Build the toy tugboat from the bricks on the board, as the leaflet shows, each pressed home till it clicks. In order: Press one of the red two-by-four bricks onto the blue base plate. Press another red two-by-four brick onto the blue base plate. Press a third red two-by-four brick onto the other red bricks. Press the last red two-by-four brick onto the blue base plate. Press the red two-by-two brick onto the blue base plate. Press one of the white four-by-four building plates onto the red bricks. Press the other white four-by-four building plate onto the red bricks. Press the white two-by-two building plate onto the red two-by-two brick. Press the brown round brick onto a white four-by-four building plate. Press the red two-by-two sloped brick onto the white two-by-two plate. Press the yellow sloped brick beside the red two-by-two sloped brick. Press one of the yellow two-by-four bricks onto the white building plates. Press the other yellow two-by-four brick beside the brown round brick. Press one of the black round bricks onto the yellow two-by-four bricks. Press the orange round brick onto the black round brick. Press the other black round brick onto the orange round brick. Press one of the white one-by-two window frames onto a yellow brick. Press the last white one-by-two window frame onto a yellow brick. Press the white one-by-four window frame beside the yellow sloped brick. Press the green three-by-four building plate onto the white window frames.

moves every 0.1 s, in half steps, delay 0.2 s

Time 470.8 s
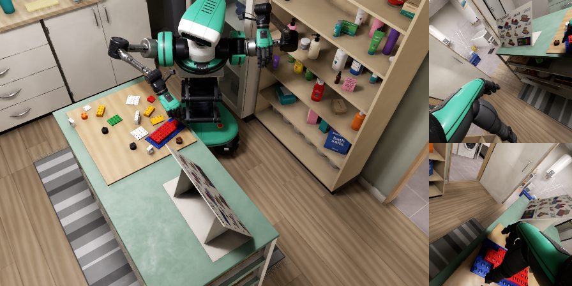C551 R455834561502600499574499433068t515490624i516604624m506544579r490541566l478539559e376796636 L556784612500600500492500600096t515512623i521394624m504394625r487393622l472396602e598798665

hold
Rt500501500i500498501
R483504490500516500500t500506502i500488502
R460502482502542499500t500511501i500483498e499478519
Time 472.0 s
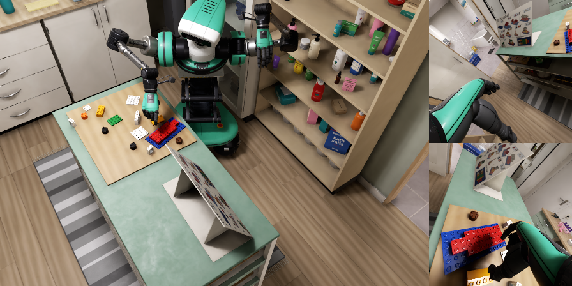C551 R432833554501600500497500400042t516506623i515583620m506543574r490540566l478539559e375789643 L556784612500600500492500600096t515512623i521394624m504394625r487393622l472396602e598798665

R433502475501570502500t499500498e537476484
R435502474501572502500m499500500e536486473
R449512479502558501500e527498472
R467526484502536501500e517502479
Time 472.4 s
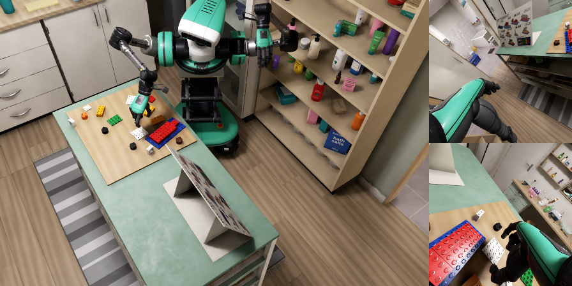C551 R417832549501600500447500415042t514507619i515586620m507543574r490540566l478539559e380786641 L556784612500600500492500600096t515512623i521394624m504394625r487393622l472396602e598798665

R481528491501518502500
R492514494
hold
hold
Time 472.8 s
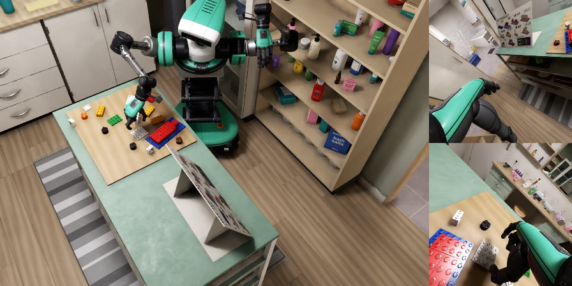C551 R411835547500600500428500431043t515507618i515586620m506543574r490540566l478539559e382789636 L556784612501600500492500600096t515512623i521394624m504394625r487393622l472396602e598798665

hold
R503526495
R505544495502498499500
R505550495
R501546496
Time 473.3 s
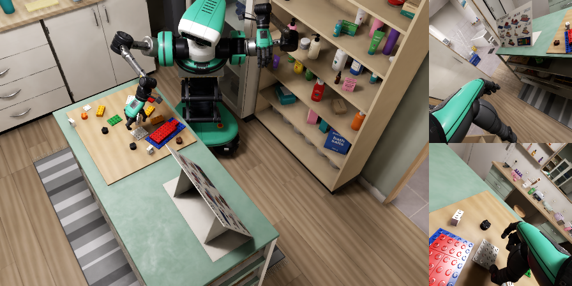C551 R411837547500600500428500431043t515507618i515586620m506543574r490540566l478539559e382789636 L556784612500600500492500600096t515512623i521394624m504394625r487393622l472396602e598798665

R499544496
R499540496
R499530496
R499522496
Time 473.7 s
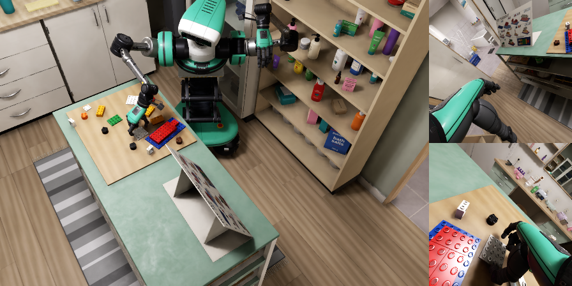C551 R412847546500600501429500430043t515507618i515586620m506543574r490540566l478539559e382791634 L556784612500600500492500600096t515512623i521394624m504394625r487393622l472396602e598798665

hold
R498512499
hold
hold
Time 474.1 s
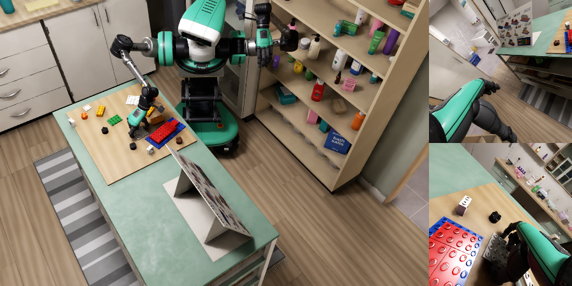C551 R412850546500600500429500430043t515507618i515587619m506543574r490540566l478539559e381792634 L556784612500600500492500600096t515512623i521394624m504394625r487393622l472396602e598797665

hold
Rt501505494i500494493
Rt501505493
Rt500505492i500495492
Rt499504502i500496502r500500499
R499502496m500500498r500500498l501500499
